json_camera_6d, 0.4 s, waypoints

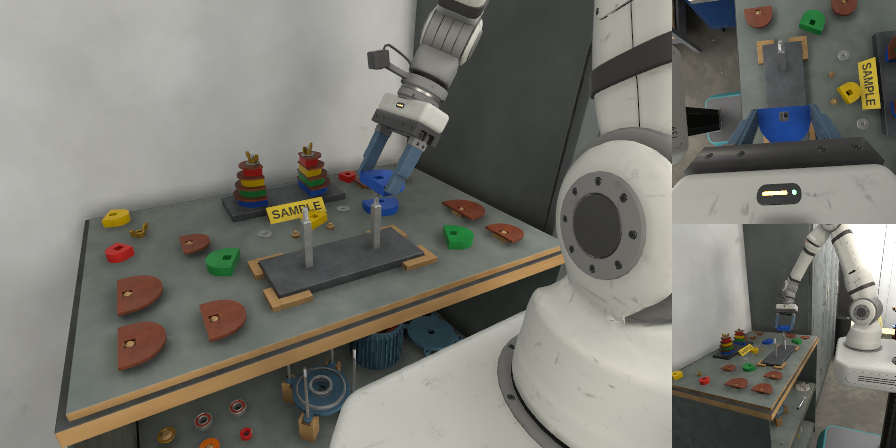R 65 -71 613, -43 88 20, -44 -40 80, 71. Base. Camera 372, -1 -89 -46
{"arm": {"position": [0.065, -0.071, 0.613], "rotation": [-0.787, -0.261, -0.559, -0.440, -0.399, 0.805], "gripper": 0.071}, "base": [0.000, 0.000, 0.000]}

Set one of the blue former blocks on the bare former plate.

{"arm": {"position": [0.064, -0.026, 0.637], "rotation": [-0.786, -0.261, -0.560, -0.441, -0.398, 0.804], "gripper": 0.061}, "base": [0.000, 0.000, 0.000]}
